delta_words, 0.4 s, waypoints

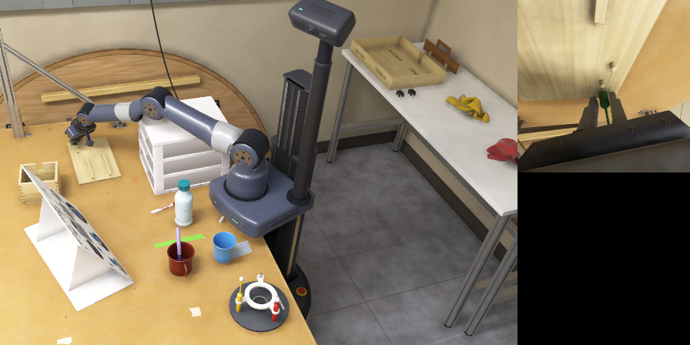R -635 1378 1820, -41 84 34, -64 -1 -76, 23. Base. Camera 1407, 6 63 77, 100 -9 0

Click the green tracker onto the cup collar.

R right 0 tipaway 0 close 23 B500500500
